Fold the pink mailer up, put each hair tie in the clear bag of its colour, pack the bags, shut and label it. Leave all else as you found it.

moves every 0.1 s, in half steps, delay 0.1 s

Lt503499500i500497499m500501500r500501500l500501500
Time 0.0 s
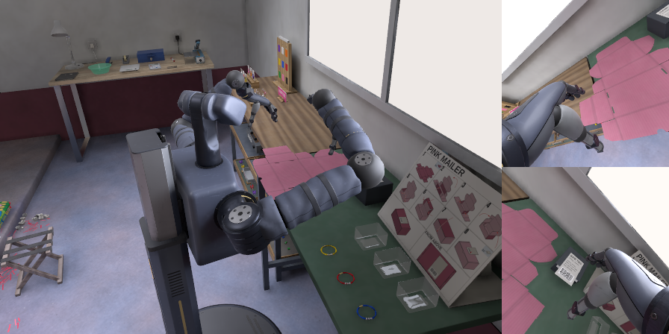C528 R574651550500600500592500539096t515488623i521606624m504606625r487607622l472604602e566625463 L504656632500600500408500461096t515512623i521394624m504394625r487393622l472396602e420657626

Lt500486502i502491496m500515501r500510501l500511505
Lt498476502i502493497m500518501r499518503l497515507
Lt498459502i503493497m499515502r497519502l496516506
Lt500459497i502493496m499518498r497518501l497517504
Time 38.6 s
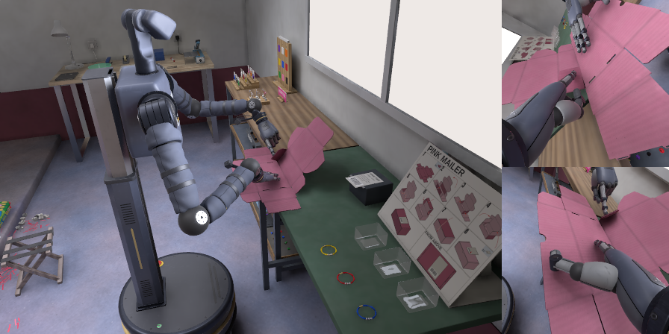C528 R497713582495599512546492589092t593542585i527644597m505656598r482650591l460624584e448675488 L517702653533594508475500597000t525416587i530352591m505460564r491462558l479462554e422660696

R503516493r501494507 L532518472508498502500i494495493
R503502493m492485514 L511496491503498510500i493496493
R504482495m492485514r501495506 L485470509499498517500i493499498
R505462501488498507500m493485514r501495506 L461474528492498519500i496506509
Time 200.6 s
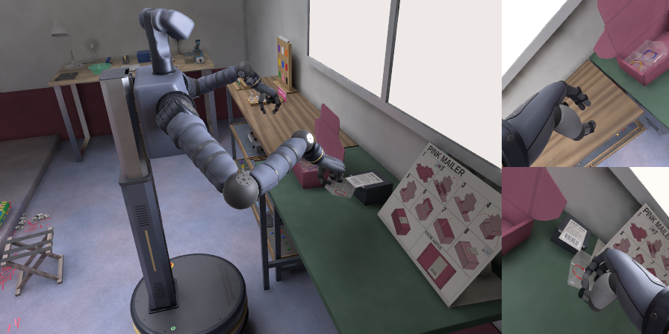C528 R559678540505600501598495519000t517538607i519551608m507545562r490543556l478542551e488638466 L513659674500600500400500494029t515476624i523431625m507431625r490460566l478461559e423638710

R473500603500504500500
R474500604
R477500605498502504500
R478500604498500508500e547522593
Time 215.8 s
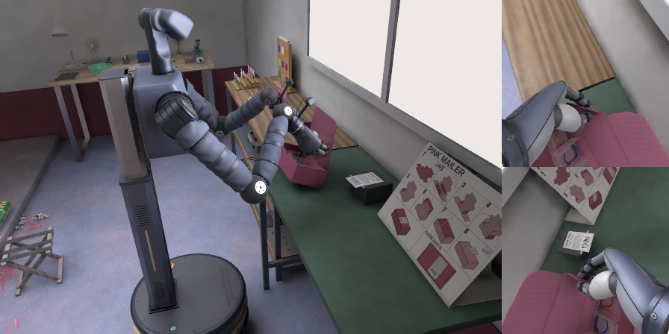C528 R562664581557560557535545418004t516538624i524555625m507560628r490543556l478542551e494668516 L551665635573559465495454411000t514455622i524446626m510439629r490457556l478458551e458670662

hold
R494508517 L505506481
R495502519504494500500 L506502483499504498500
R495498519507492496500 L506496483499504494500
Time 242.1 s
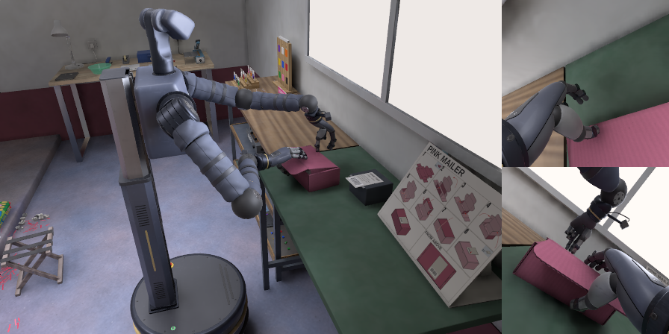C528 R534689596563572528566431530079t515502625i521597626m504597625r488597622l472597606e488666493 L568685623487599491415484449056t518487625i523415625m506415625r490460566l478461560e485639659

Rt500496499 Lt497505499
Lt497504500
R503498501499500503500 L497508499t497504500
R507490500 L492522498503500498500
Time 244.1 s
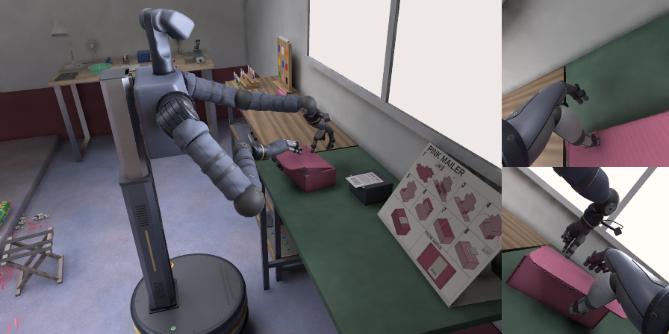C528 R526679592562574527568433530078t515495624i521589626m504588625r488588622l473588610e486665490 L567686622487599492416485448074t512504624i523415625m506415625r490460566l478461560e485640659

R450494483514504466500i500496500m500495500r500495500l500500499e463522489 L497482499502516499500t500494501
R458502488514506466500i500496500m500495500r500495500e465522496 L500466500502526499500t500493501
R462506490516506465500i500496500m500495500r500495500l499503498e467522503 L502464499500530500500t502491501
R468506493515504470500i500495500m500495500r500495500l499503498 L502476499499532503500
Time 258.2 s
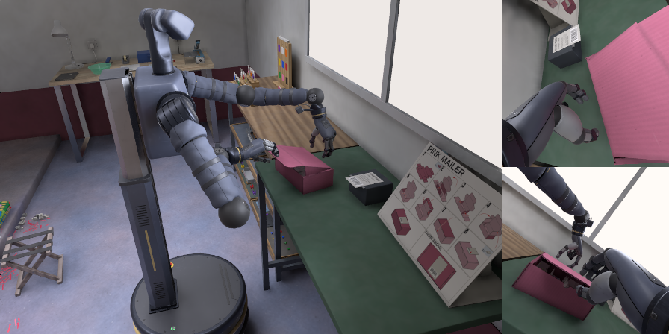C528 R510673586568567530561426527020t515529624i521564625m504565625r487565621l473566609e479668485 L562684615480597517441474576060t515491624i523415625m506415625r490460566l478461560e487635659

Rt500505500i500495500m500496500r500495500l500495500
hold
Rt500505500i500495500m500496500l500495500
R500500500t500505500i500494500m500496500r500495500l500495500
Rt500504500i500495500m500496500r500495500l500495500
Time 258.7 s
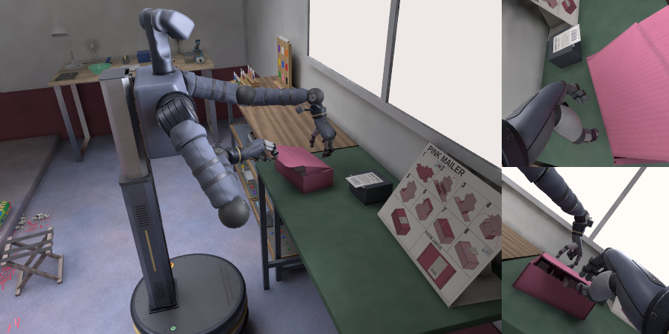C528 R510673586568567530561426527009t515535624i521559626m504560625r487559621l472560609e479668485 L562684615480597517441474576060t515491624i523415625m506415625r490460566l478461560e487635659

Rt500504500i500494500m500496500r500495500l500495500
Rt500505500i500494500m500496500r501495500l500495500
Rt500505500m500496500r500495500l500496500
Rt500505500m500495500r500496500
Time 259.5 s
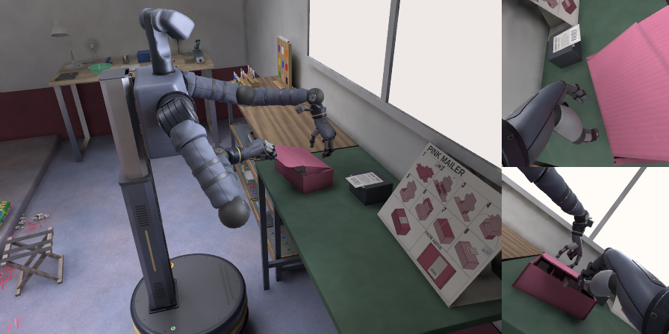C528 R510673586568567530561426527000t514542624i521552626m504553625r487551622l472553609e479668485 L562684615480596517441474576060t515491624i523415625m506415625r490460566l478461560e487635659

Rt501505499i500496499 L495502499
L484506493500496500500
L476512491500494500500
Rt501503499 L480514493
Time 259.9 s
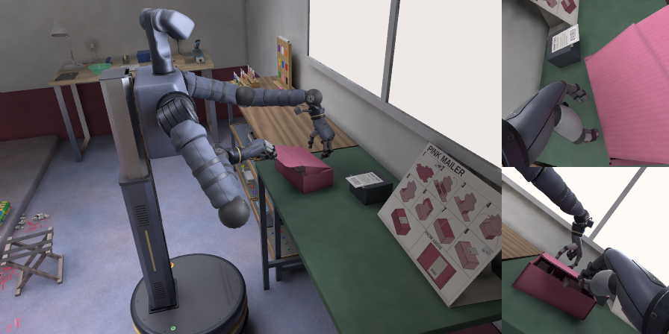C528 R510673586568567530561426527000t514543625i521552626m504553625r487551622l472553609e479668485 L559685614480597517439474575060t515491624i523415625m506415625r490460566l478461560e485637661

R503500501499500503500 L488518496
R511502498495500510500 L496518498
R516502500494498513500 L497520499
R515504502
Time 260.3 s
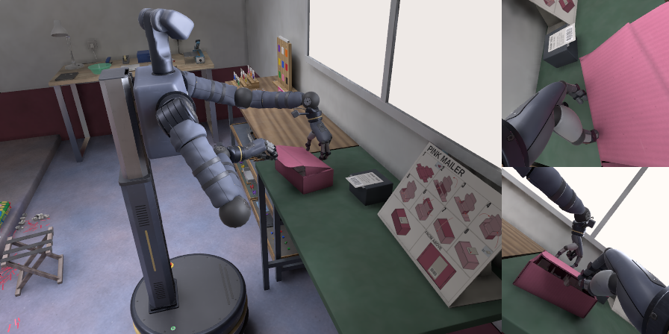C528 R512674586563572528566431529000t514542625i521552626m504553625r487551622l472553609e480667485 L557687613480596517439474575063t513494624i523415625m506415625r490460566l478461560e485638661

R512508504502500499500 L498518504t502497500
R509512504503500493500 Lt502496501
R508514505504500491500t501505498i499494498m500502501r500496500l500497500 Lt503495501
R508518505504500488500i499496499r500499500l501500500 Lt503494501
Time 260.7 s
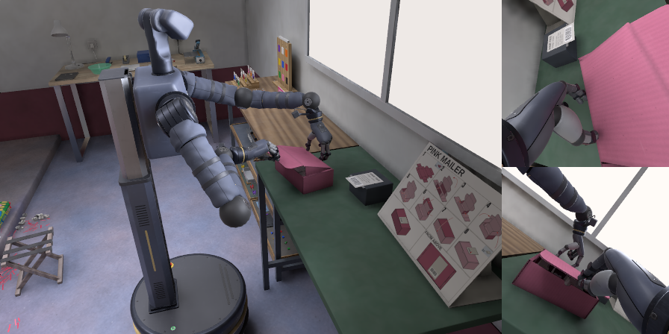C528 R513676586566569530563428528000t515542625i521551626m504550623r487550622l472553609e479667485 L557687613480596518439473575063t513494624i523415625m506415625r490460566l478461560e485638661

R508518505507500484500t501508497i499493497m500502501r500497500l500496500 Lt503496501
R509518504509500480500r500498500 Lt502493500i500503500m500502500l501500499
R510516505509500480500 Lt502488500i500505500m500505500r500500497l501500497
R509510507506500487500 Lt503483499i500508500m500507499
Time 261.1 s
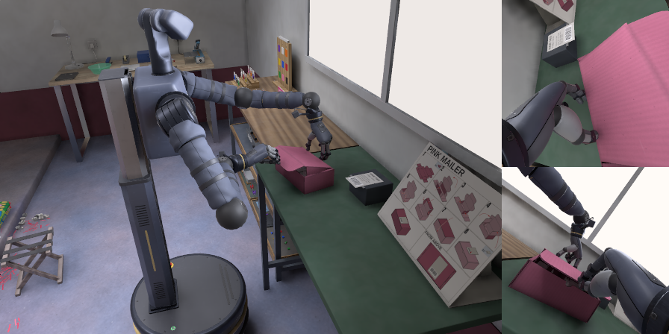C528 R514679586574558533553419524000t513540625i520547625m504552624r487547622l472549609e477668484 L558687613480596518439473574062t513493624i523416625m506417625r490460565l479461559e485638661

R508504505t504510497 Lt503484500r500500497
Lt503487500i501504500m500501500r500500497l501500498
Lt503491500i501502500m500498501l501500498
R508500502502500496500 Lt503494500i501500500m500496501r500500497l500500498
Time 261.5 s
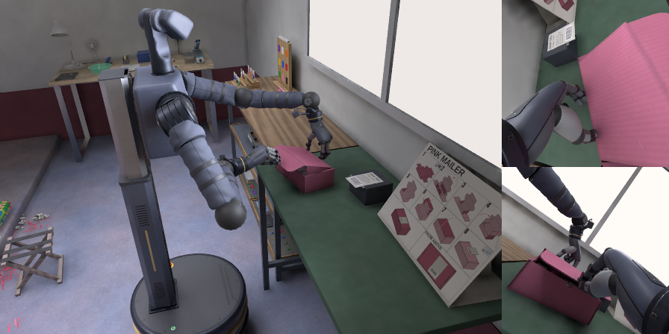C528 R514679587576556534551417523000t512540625i520547624m504552624r487547622l472549609e476668484 L558687614480596518439473574057t513492624i523418625m506421625r490460561l479461556e485638661

R515500502506498487500e509492499 Lt502495500r500499498l500499498
R521500504509496480500i500497499 Lt503496500i501499500m500497500l500499499
R522498505509498480500 Lr500499501l500500501
R523498507508500481500 Lt504497501r500500502
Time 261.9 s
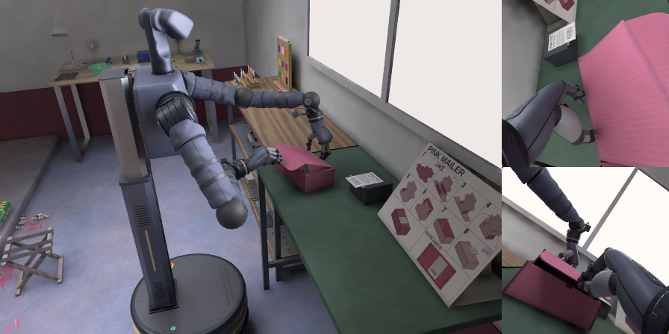C528 R517678587581545538541411519000t513540625i521547624m504552624r487547622l472549609e477667484 L558686614480596518439473574060t511492624i522417625m506417625r490459560l479460554e485638661

R522500510509500483500 Lr500500503l500501502
R523504512509500483500 Lt504497501l500500502
R523506512506500487500 Li502499500r500500502
R523506512505500490500 L494520501496500500500l501500502
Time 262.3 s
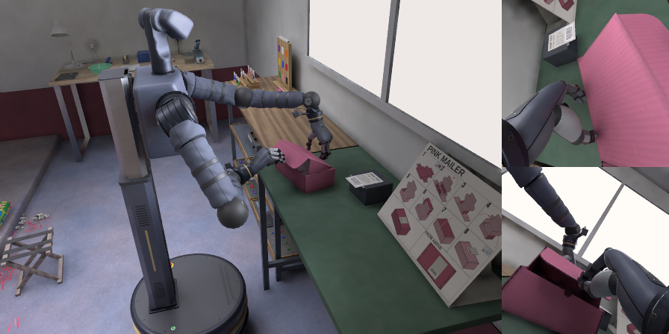C528 R520678589585534540531406515000t513540625i521548625m504552624r487547622l472549609e478669487 L558686614480596519439473574061t511493624i522417625m506417625r490459563l478460557e485638660

R522506510505500490500 Lm500499500r500500501
R519508508504500491500t503510497 Lr500500501
hold
R507500503
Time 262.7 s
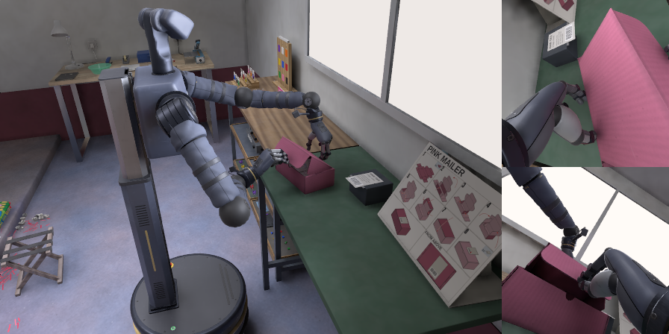C528 R523679590587528541525404512000t513541625i521548625m504552624r487547622l472549609e479669489 L558687614480596518439473574061t510493624i523417625m506416625r490459564l479461558e485638661

Lt505495500i501500500m500501500
Lt506494501i500501500r500500499l500500499
R507502503 Lm500502500r500500498l500500498
R513506506499500503500 Lm500501500
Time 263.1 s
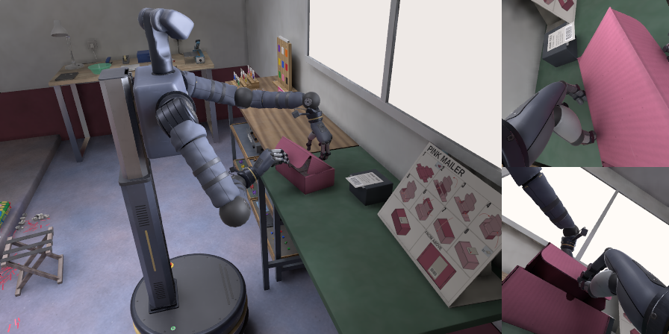C528 R523679590587528541525404512000t513541624i521548625m504552624r487547622l472549609e479669489 L558687614480596518439473574061t509493624i523417625m506417625r490459563l479461557e485638661

R519508508497498507500 Lt506495500i501500500
R521508508496498509500 Lt506496500m500499500
R523506507494500513500i500498499r500504500l500504500
R523504507491500520500t503511497m500499500 Lr500500501l500500501
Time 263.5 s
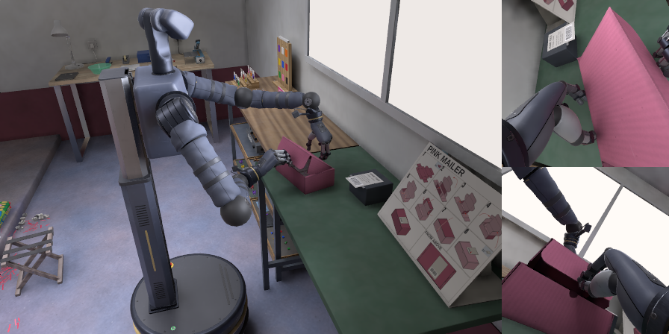C528 R527681591584535541532406515000t513541624i521548625m504552624r487547622l472549609e480669489 L558687614480596518439473574061t509493623i523417625m506417625r490460562l479461556e485638661

R520502507487500524500 Lt506496501
R519500508484500528500e520486498
R516498507484500531500 Lt506497501i500499500r500500501l500500501
R514498508483500534500
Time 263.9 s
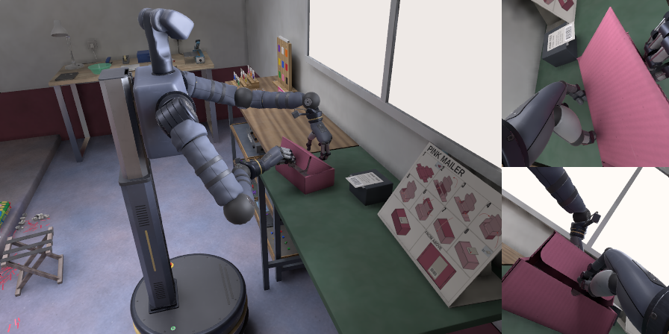C528 R530682593575556536550417524000t512542625i521547624m504551624r487551622l472553609e484666488 L558687614480596518439473575061t509493624i523417625m506417625r490460563l479461557e485638661

R510498505487500529500
R507498503493500516500
R504502502 Lr500500501
hold
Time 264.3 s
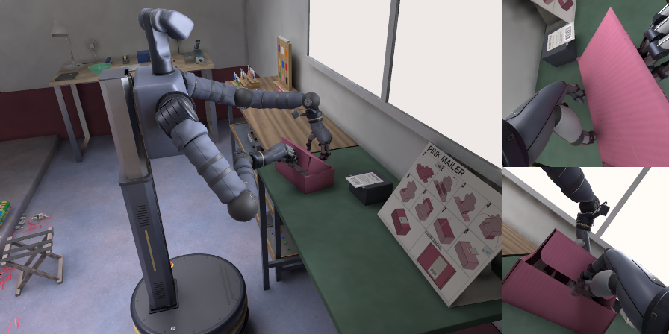C528 R530682593567567532560426529000t512542625i521547624m504551624r487551622l472553609e486665489 L558687614480596518439473575061t509493624i523417625m506417625r491460564l478461558e485638661

Rt503506498i500501500m500501501
Rt503504499i500502500m500502501
Rt503503499i500502501
Rt502504499
hold
Rt502505498
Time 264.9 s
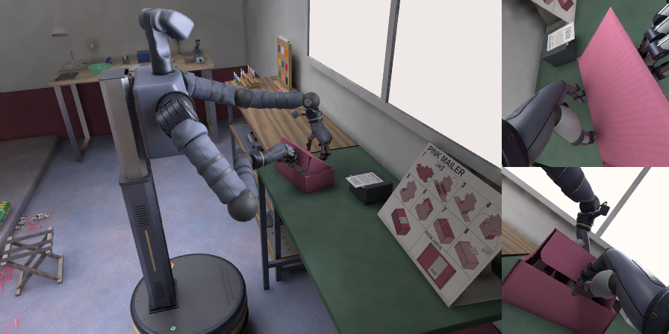C528 R530682593567567532560426529000t513542624i521550626m504551624r487551622l472553609e486665489 L558687614480596518439473575061t509493624i523417625m506417625r491460565l478461558e485638661

Ri500499499
hold
R504502502498500501500m500501500
R503506501496498505500m500501501
R501510502495498510500 Li501500500
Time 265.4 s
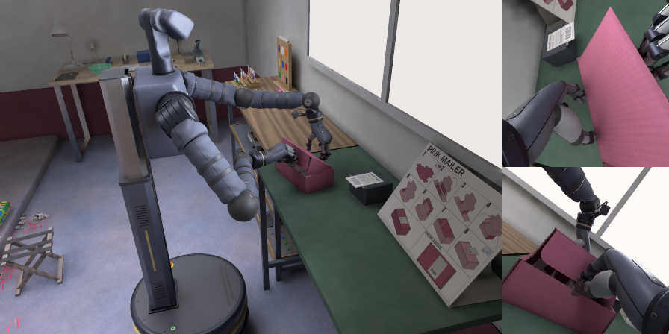C528 R530682593566568532561427530000t513541624i521548625m504551624r487551622l472553609e486664489 L557687614480596518439473575061t509493624i523416625m506417625r491460565l478461558e485638661

R500512500494500513500m500501501 Lt506496501
R498512501494500513500i500502500
R498512501493498511500
R498512501495498510500i501502500 L497510499
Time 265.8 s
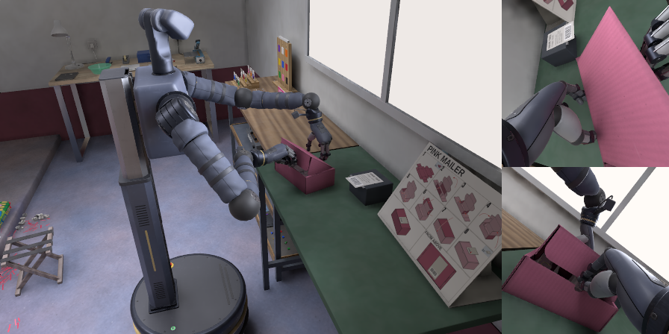C528 R529685593559575529567434533000t513541624i521548625m504551624r487551622l472553609e487664489 L557688614480596518439473575061t510492624i523417625m506417625r491460565l478461558e485639661

R499514498496500512500t502504498
R499512498495500510500
R500508500495500508500t501505498i500499499r500496500l500497500
Rt502507498i500497499l501496500e508494502
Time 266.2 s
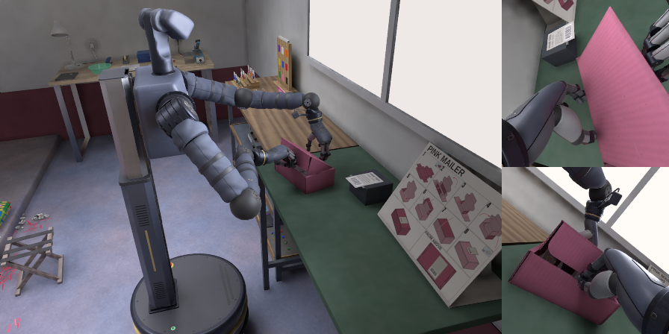C528 R529686592554580527571440535000t513541624i522548625m504551624r487550622l472552609e488663489 L557688614480596518439473575061t510493624i523417625m506417625r491460565l478461558e485639661

Rt502508498
Rt502509498i499497499 Lr500500499
Ri499496498m500501500r501498499 L497510499498500501500
Rt502508498 L499504498506508506500
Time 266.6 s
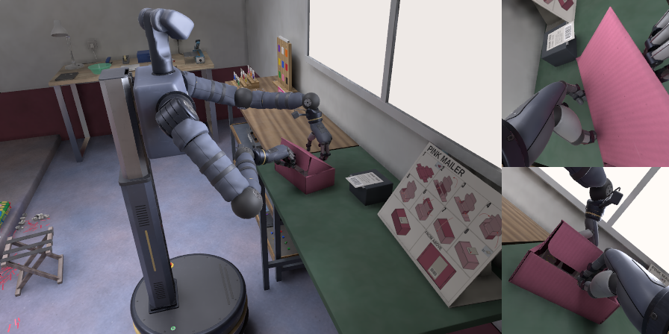C528 R529686592554580527572440535000t513542624i522549625m504551624r487548622l473549609e489663489 L557688614480596518439473575061t510493624i523417625m506417625r491460564l478461558e485638661

L502496496514516512500
Rt503509498i499496499r500499499 L502488492516508516500
L498486492516494516500t501501500i501500500m500499500r500500502l500500502
L495486491514480512500t501501500
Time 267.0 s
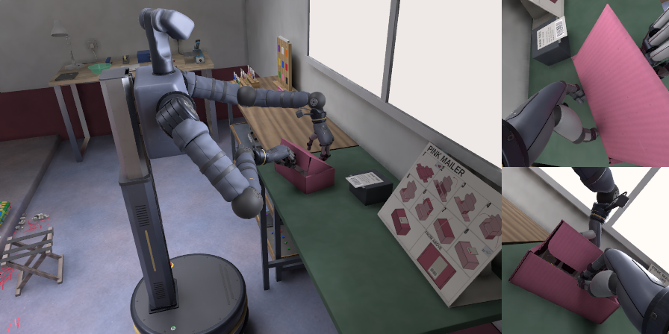C528 R529686592554580527572440535000t513543624i522549625m504551624r488547621l473549609e489663489 L557686614471591530445459573059t514490625i523415625m506417625r491460564l478461558e489633653

L495488491511470510500
Rt502504498i499499499r500503500l500502500 L495494491507466508500e505488492
Rt502504498l500504500 L493496492503464505500
Rt503507498i499497499 L491498493500466500500i502501500
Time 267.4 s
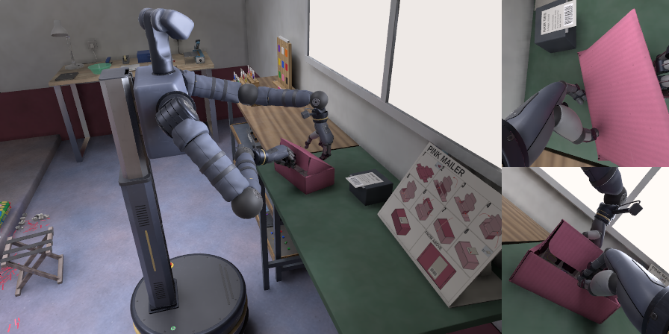C528 R529687592554580526572440536000t513543624i522550625m504552624r488549621l473550609e488663489 L556684612459587526432451554060t515490624i523415625m506416625r491460566l478461560e490631651

L492502495498468497500
Rt503508498 L493508497497472495500i502502500
L495512496495476496500
Rt502507498 L493516497495480496500i500502500
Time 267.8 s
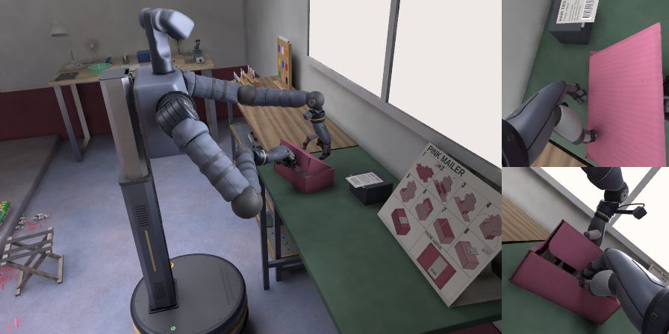C528 R528687592553580526572440536000t513544624i522550626m504551624r488550621l473552609e488663489 L555685611457589516420455539062t511493624i525416625m506416625r491460566l478461560e488633655

Ri499496498 L493518497497486495500t505498500i499501500
Rt503507497 L493520497498492497500t508497500i499500500
Rt503509497i499495498 Lt511495501i499499500
Rt503512495i499493497m500499499 Lt513494501
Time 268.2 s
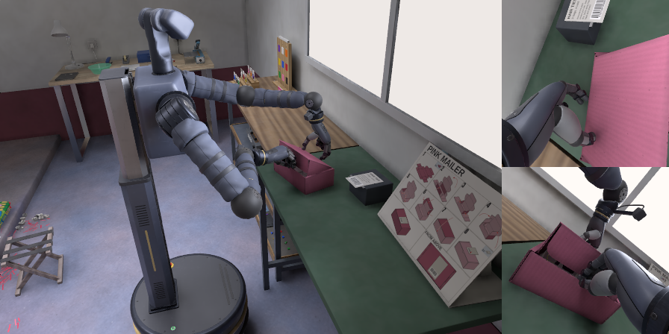C528 R528687592554580526572440535000t513544624i521551626m504551624r487551621l473553609e488663489 L555685611458590512417456535063t507494623i524416625m506416625r491460566l478461560e488634656

Rt503514495i499492497m500498499 Lt514493501
Lt515493501
R503500501505500492500i499489496l500496500 Lt516492501
R502500499510500485500 Lt517491501
R502502499510500482500t503510496i498494497m500500499l500501500 Lt517490501
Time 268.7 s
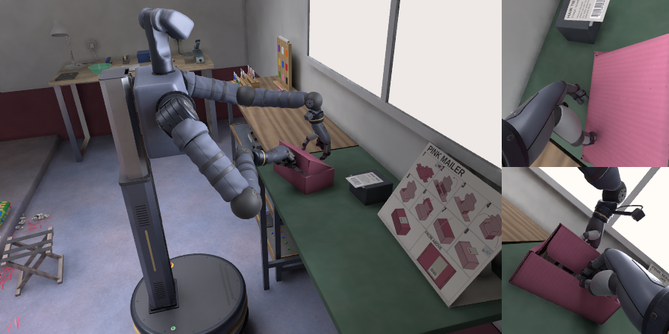C528 R528687592557577528570437534000t513545624i522550625m504550624r487551621l472551609e486664488 L555686611457590512417456535064t511495623i524416625m506416625r491460566l478461560e488635656

R501502502509500480500t502504499i498499499m500501500 Lt516489501
R501502502509500480500t503510497i498496498m501500500 Lt515488501
R500502500510498482500t504514495i499492497m500498500r500499500 Lt515487501
R501500502507498489500 Lt514486500
